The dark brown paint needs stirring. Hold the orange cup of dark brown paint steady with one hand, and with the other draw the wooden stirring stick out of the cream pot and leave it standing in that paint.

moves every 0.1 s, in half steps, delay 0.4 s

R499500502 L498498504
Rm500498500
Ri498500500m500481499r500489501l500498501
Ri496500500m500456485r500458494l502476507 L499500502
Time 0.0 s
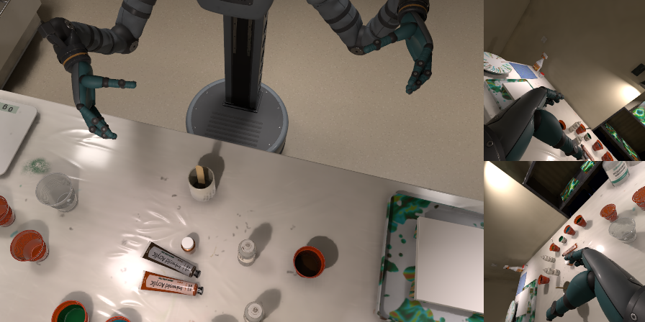C565 R434695373592514463461539417096t515488623i521606624m504606625r487607622l472604602e419729453 L576672388425517437436505577096t515512623i521394624m504394625r487393622l472396602e584730455

Ri495500500m502444462r502436467l506446496
Rm502457456r503448447l507438468
Ri498500500m502481468r502476454l504461454
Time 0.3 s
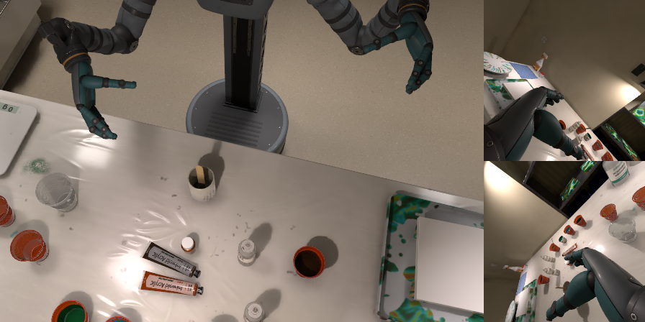C565 R434695373592514463461539417096t515488623i521606624m504605625r487607622l472604602e419729453 L576672388425517437436505577096t515512623i521394624m504394625r487393622l472396602e584730455

Rm501495486r501496475l502487462
Rm500499493r500500493l500501484
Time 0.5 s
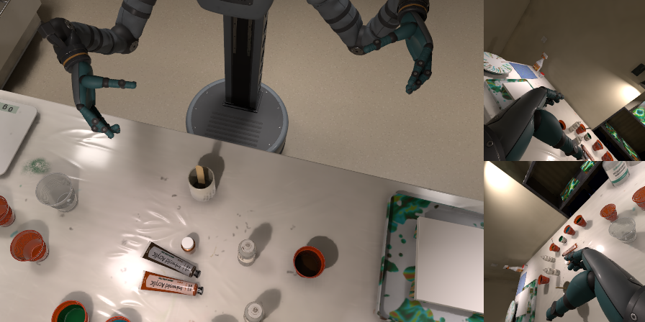C565 R434695373592514463461539417087t515488623i518605624m504574618r487579621l473591608e419729453 L576672388425517437436505577096t515512623i521394624m504394625r487393622l472396602e584730455

Ri499499500m500500495r500500496l501500495 Lr500501500
R504500500500498504500t500506501i499494501l501500497 L497506492t500496501i500505501m500505500r500505500l500503502
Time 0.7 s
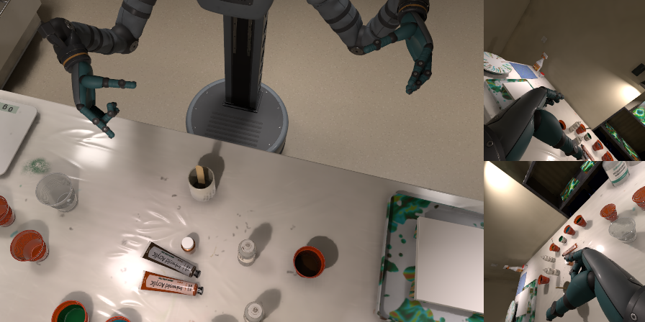C565 R434695373592514463461539417072t515488623i516604624m506545586r490540581l478542588e419729453 L576672388425517437436505577096t515512623i521394624m504394625r487393622l472396602e584730455

R512500497499498513500t500511501i500489501r500500499 L492520473501500498500
R524502491498496521500t500512501i500486501l500500499 L487536449504500495500i500505501m500505500r500505500l500503502
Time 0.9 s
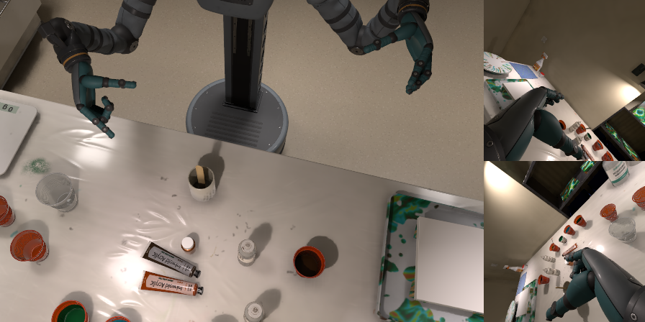C565 R434695373592514463461539417072t515488623i516605624m506544579r490540569l478539563e419729453 L576672388425517437436505577096t515512623i521394624m504394625r487393622l472396602e584730455

R533504484499494528500t500513500i500487500 L485552428507498494500t500495500i500504500m500505500r500505500l500504502
R539506480501492533500t500513500i500487500 L483560419506498496500t500494501m500501500
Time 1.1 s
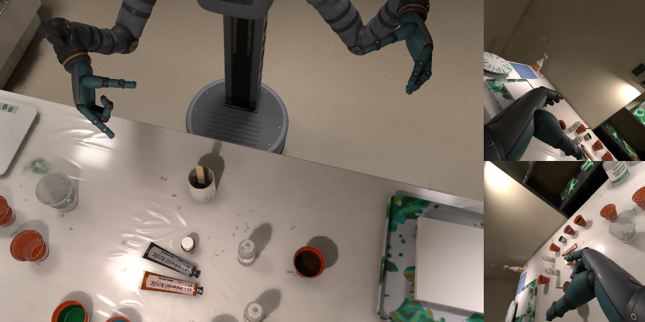C565 R434695373592514464461539417071t515488623i515604624m506544575r490540567l479539561e419729453 L576673387425517437436505577096t515512623i521394624m504394625r487394622l472396602e584730455

R541508481501492533500t500513500i500488500 L481562418507498494500t500484502i500507501m500503500
R542508483498492534500t500514500i500487500 L481564418507498494500t500496501i500501500
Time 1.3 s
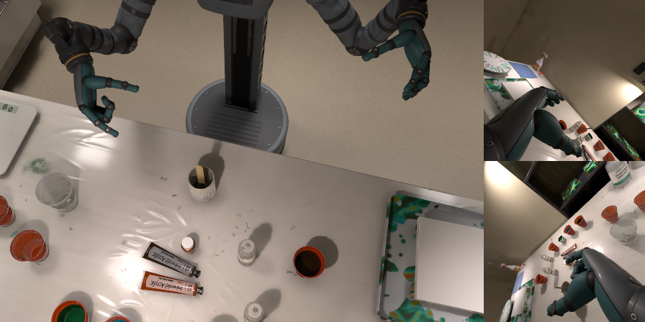C565 R436695372591520465460536416059t515496624i515596625m506544574r490540566l479539560e419728452 L575676383425518437437505577095t515508624i521399625m504398625r488398622l472398604e583731455

R542508483498492534500t500512500i500488500 L481564418507498494500t500502499i500499500
R540510482501492533500t500510500i500495500 L479566417507498494500
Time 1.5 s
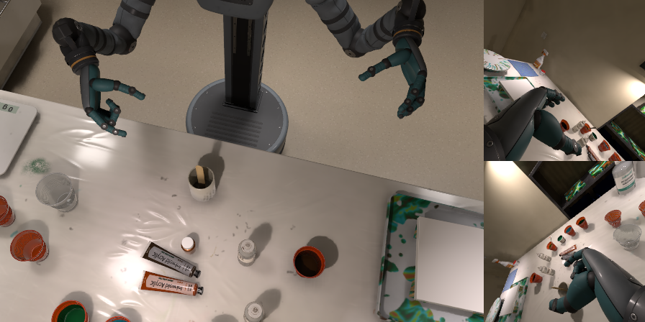C565 R441696370590530467458532415048t515503624i515588625m506544574r490540566l479539560e418727450 L573682374425522437436504577089t515506624i521402626m504401625r488401622l472401605e582732454

R540510482501492533500t500507500i500495500 L478566419505498493500
R542510483499490532500t500501499i500495499 L479566421505498493500
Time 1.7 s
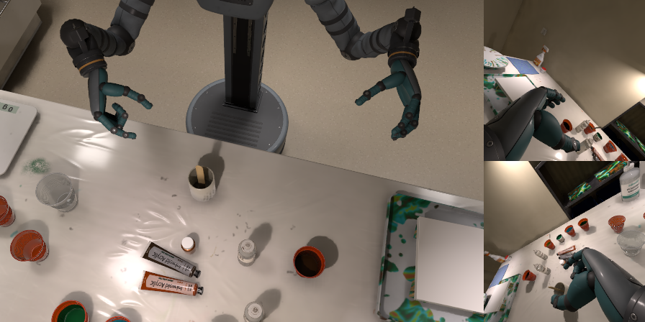C565 R445698368586542470457526414036t515511624i515580625m506544574r490540566l479539560e418724448 L571689365426525438436503577080t515498626i521405626m504401625r488402622l472402606e580733453

R542512483499490532500t501513497i502482496m500500498r500501498l500501498 L479566423507498494500t500501500
R540516482500492535500t500499500i500499500m501500500r500501500l501500500 L476570424507496494500
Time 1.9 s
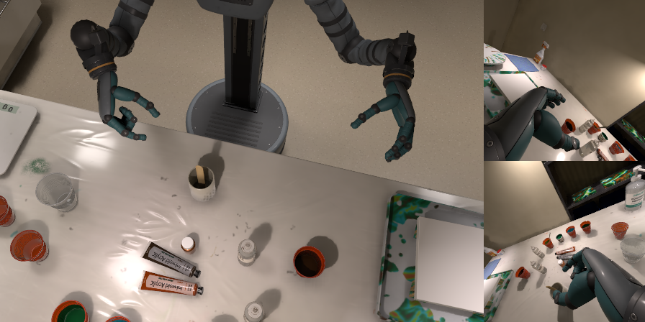C565 R450699366581553473457520412025t515519624i515573625m506544574r490540566l479539560e418722445 L569697355426528438436502577083t515501625i521404626m504402625r488402622l472402606e578733450

R540516482498492534500t501511498i501492498m500500499r500500499l501500499 L476572424507496494500
R539518484499492532500t499496501i498508502m500500501r500500501l500500501 L474574428507498494500
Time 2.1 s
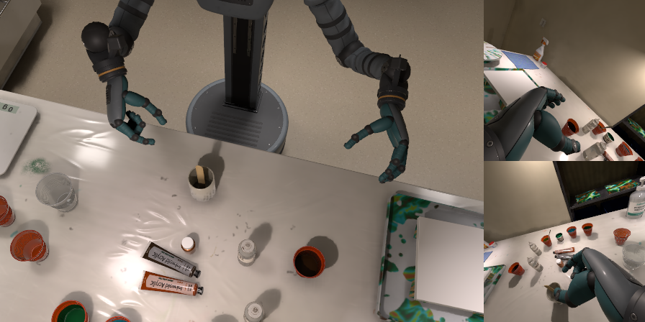C565 R454701364574563475458515411020t515523624i515572625m506544574r490540566l479539560e419719442 L567704346427531439436502577085t515503624i521403626m504403625r488402622l472402606e577734447

R537520485499492532500i499505501 L473576432507498494500
R532524487500494530500t499494502r500500501e506474481 L473574442505498493500
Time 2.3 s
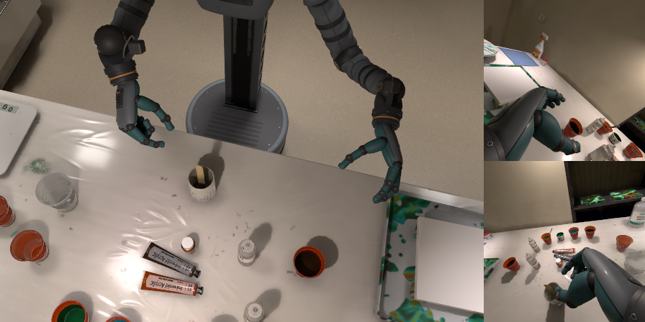C565 R459703361566572478459510409011t516527623i516562623m506544573r490540565l478539559e420717439 L564712337428534439436501577086t515504624i521403626m504403625r488402622l472402606e575733443

R525524491500494526500t500497501e500474485 L475566457505498493500
R517518496500496520500e505484489 L480552472
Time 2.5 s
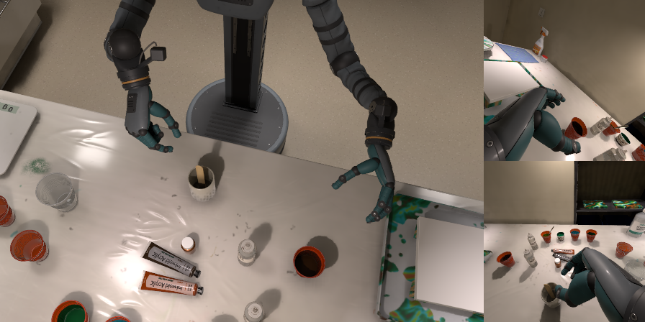C565 R463705359557580480461504408009t516529623i516563624m506544573r490540565l479539559e422714436 L562721328429537440435501576086t515504624i521403626m504403625r488402622l472402606e572733438

R512514498499496513500e503488493 L486536483503498497500
R506508501499498508500e500492496 L491520492
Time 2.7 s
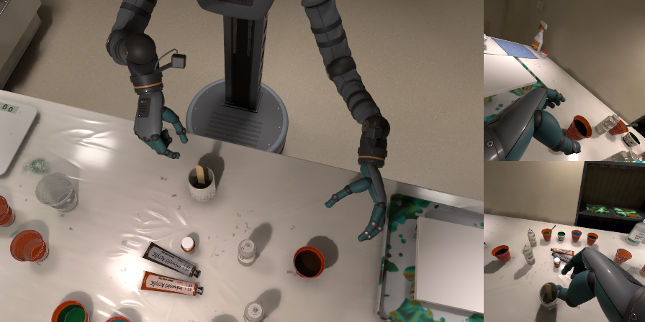C565 R467708357547586482464500407015t515526624i515568625m506544574r490541566l478539560e425712433 L559729321430540441435500576086t515504624i521403626m504403625r488402622l472402606e568732433

hold
hold
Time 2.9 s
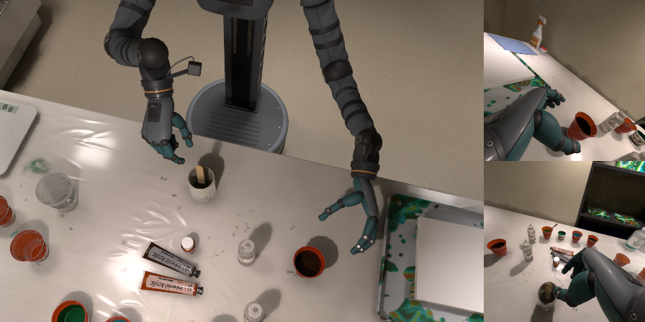C565 R469711356539590483466497406017t515524624i515569625m506544574r490540566l478539560e424709431 L556737317431543441435500576086t515504624i521403626m504403625r488402622l472402606e565732430

hold
hold
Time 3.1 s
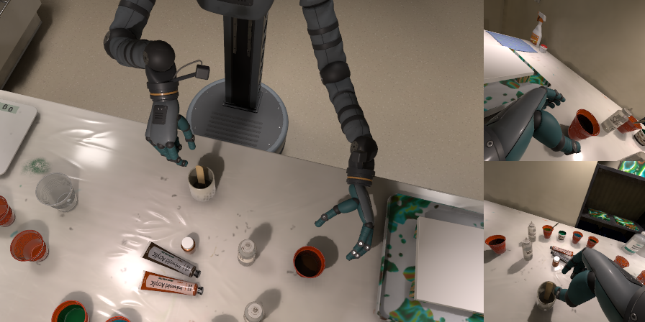C565 R470713356535592483467495406017t515524624i515569625m506544574r490540566l478539560e425708431 L555740315432544442435500576086t515504624i521403626m504403625r488402622l472402606e564732428

hold
R498498506 L498498506
L498496506
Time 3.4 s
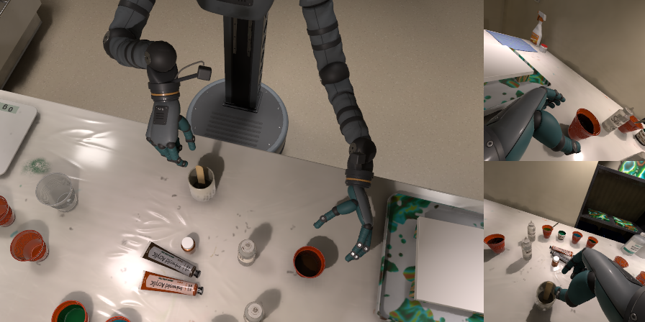C565 R470713356534592483467494406017t515524624i515569625m506544574r490540566l478539560e424708430 L555741315432544441435500576086t515504624i521403626m504403625r488402622l472402606e563732427

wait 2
L497498501
L488504493
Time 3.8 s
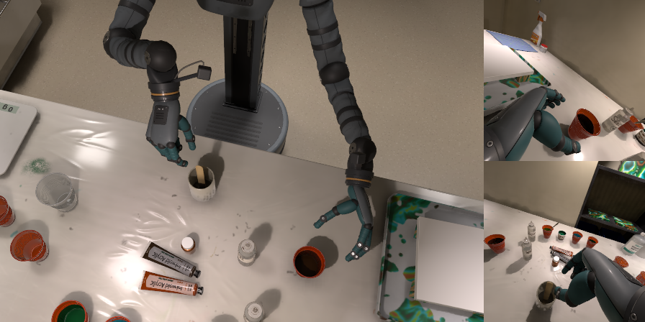C565 R470713356534592483467494406017t515524624i515569625m506544574r490540566l478539560e424708431 L555741315432544441435500576086t515504624i521403626m504403625r488402622l472402606e563732428

L473510482t500496500i500502500m500503500r500503500l500499500
L458520471t500497501i500501500m500501500r500504500l500503501
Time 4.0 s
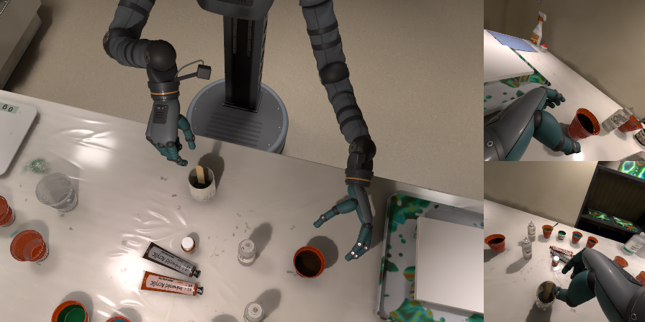C565 R470713356534592483467494406017t515524624i515569625m506544574r490540566l478539560e424708431 L555740315432544441435500576086t515504624i521403626m504403625r488402622l472402606e563732428

L449526463t500492501i500503500m500502500r500505500l501505502
L454524465498498499500t500496500i500503500m500504500l500502501
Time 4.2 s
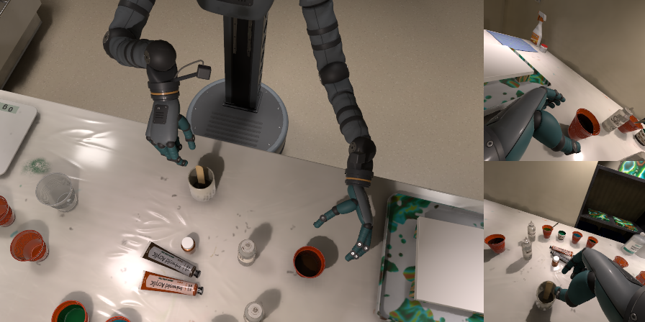C565 R470713356534592483467495406017t515524624i515569625m506544574r490540566l478539560e424708431 L554741314432544441435500576086t515504624i521403626m504403625r488402622l472402606e563732428

L464518473t500494500i500507500m500508500r500507500l500502501
L474512484t500492499i500511500m500512500r500511500l500506501
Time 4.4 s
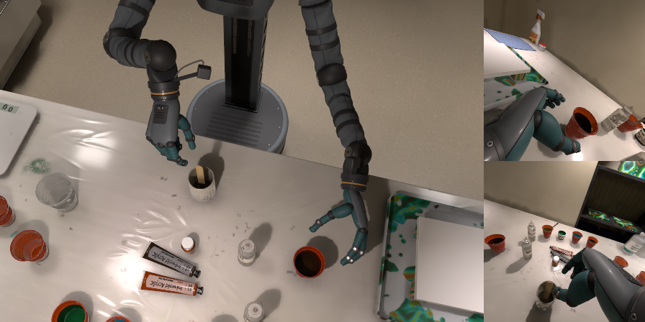C565 R470713356534592483467494406017t515524624i515569625m506544574r490540566l478539560e424708431 L551742312432544441435500576083t515502624i521404626m504404625r488404622l472401605e561731426

L484506491t500490500i500511500m500512500r500512500l500512502
L493502497t500490500i500511500m500510500r500505500l500506501
